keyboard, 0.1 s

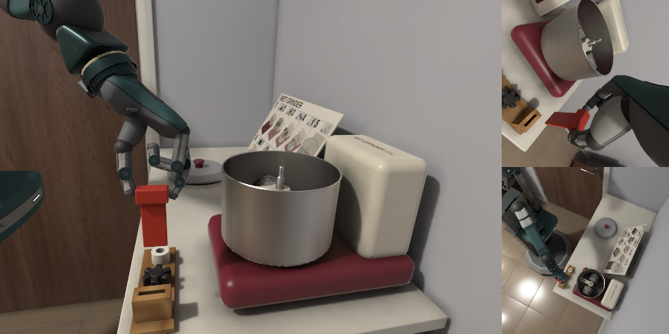R -119 162 366, -1 90 -43, 97 11 22, 22, tips 15 20 124, 15 72 125, 6 44 68. Base. Camera 1149, 1 33 94, 100 -4 0

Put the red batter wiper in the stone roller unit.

> d10 r20 w8 i1 x15
